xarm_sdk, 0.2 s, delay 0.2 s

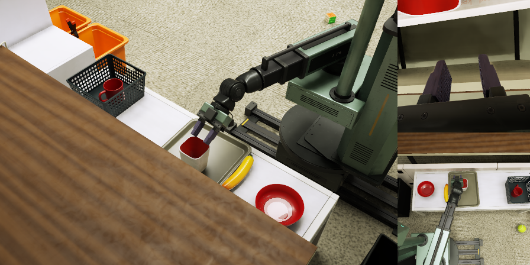R 225 653 607, 5 82 -58, -100 2 -6, 42. Camera -316 1333 1546, 43 -53 -73, -78 -63 0
arm.set_servo_cartesian([225.0, 653.5, 606.6, -173.8, 54.7, -86.3])
arm.set_gripper_position(379)

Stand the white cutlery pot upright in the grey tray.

arm.set_servo_cartesian([225.0, 653.5, 615.7, -174.0, 54.1, -86.3])
